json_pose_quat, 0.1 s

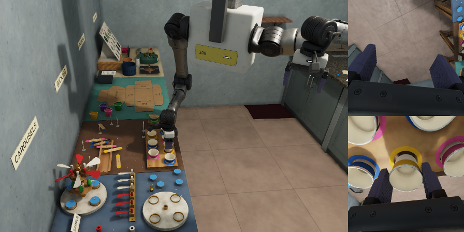R 226 -170 67, 0 0 -100, -82 -57 0, 52. L 368 402 627, 0 0 -100, 0 -100 0, 94. Base. Camera 1298 408 1000, -76 -39 -53, -47 88 3
{"right": {"position": [0.226, -0.170, 0.067], "rotation": [0.000, -0.886, 0.463, 0.001], "gripper": 0.052}, "left": {"position": [0.368, 0.402, 0.627], "rotation": [0.000, 1.000, 0.000, 0.000], "gripper": 0.094}, "base": [0.000, 0.000, 0.000]}

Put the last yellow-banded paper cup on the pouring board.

{"right": {"position": [0.227, -0.170, 0.052], "gripper": 0.051}}
